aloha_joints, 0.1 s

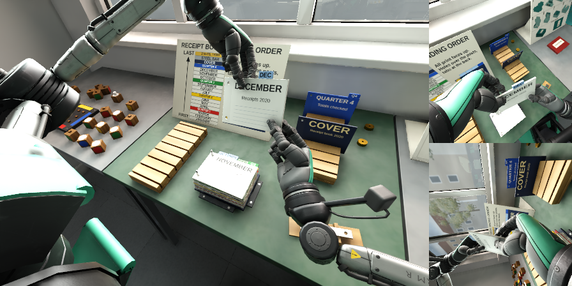R joints 78 20 -104 112 -43 -60 -120, 459 173 970, 28 82 50, 88 -1 -47, 0, tips 15 38 124, 24 53 125, 6 54 125, -10 40 65, -21 39 59. L joints 91 70 -60 98 105 -88 38, 493 265 1027, -40 -44 -80, -91 10 40, 0, tips 14 -39 124, 24 -53 125, 4 -52 125, -10 -43 56, -22 -42 51. Torso joints 191. Base. Head 38 36. Camera 152 54 1240, 52 50 -70, 60 -79 -12
[1.596, 1.220, -1.038, 1.708, 1.831, -1.535, 0.663, 0.00, 0.014, -0.039, 0.124, 0.024, -0.053, 0.125, 0.004, -0.052, 0.125, -0.010, -0.043, 0.056, -0.022, -0.042, 0.051, 1.370, 0.353, -1.823, 1.962, -0.759, -1.045, -2.088, 0.00, 0.015, 0.038, 0.124, 0.024, 0.053, 0.125, 0.006, 0.054, 0.125, -0.010, 0.040, 0.065, -0.021, 0.039, 0.059, 0.191, 0.000, 0.000, 0.000, 0.663, 0.623]

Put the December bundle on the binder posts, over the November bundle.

[1.598, 1.219, -1.037, 1.702, 1.832, -1.540, 0.660, 0.00, 0.014, -0.038, 0.124, 0.024, -0.054, 0.125, 0.004, -0.053, 0.125, -0.010, -0.042, 0.056, -0.022, -0.042, 0.051, 1.370, 0.353, -1.824, 1.962, -0.759, -1.045, -2.088, 0.00, 0.018, 0.061, 0.115, 0.022, 0.044, 0.122, 0.005, 0.044, 0.121, -0.010, 0.040, 0.062, -0.020, 0.040, 0.056, 0.191, 0.000, 0.000, 0.000, 0.662, 0.623]
